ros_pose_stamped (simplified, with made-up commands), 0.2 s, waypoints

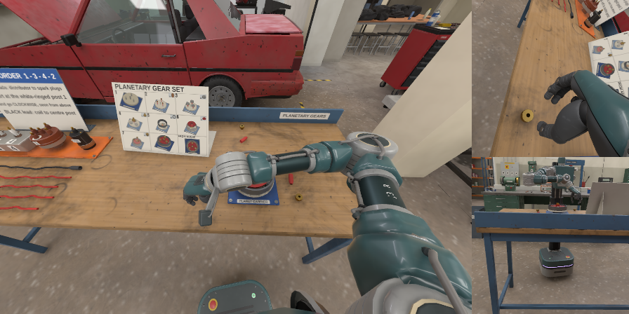R 369 55 923, 0 0 -100, 50 87 0, 39, tips 15 20 124, 24 74 126, 6 74 126, -10 40 66, -21 39 59. Base. Head -9 48. Camera 131 -15 1389, 66 -11 -74, -16 -99 0
pose: {position: {x: 0.3690, y: 0.0551, z: 0.9225}, orientation: {x: 0.258, y: 0.966, z: -0.002, w: 0.001}}
gripper: {position: 0.0390}
thumb: {thumb_x: 0.0147, thumb_y: 0.0200, thumb_z: 0.1241}
index: {index_x: 0.0236, index_y: 0.0738, index_z: 0.1256}
middle: {middle_x: 0.0061, middle_y: 0.0741, middle_z: 0.1256}
ring: {ring_x: -0.0102, ring_y: 0.0400, ring_z: 0.0661}
little: {little_x: -0.0210, little_y: 0.0387, little_z: 0.0594}
base: {forward: 0.0000, left: 0.0000, turn_left: 0.000}
head: {pan: -0.165, tilt: 0.837}

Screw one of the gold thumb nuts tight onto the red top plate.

pose: {position: {x: 0.3681, y: 0.0554, z: 0.9113}, orientation: {x: 0.258, y: 0.966, z: 0.000, w: -0.002}}
thumb: {thumb_x: 0.0149, thumb_y: 0.0197, thumb_z: 0.1239}
index: {index_x: 0.0235, index_y: 0.0736, index_z: 0.1261}
middle: {middle_x: 0.0061, middle_y: 0.0740, middle_z: 0.1257}
ring: {ring_x: -0.0104, ring_y: 0.0400, ring_z: 0.0659}
little: {little_x: -0.0207, little_y: 0.0387, little_z: 0.0594}
base: {forward: 0.0001, left: -0.0002, turn_left: 0.000}
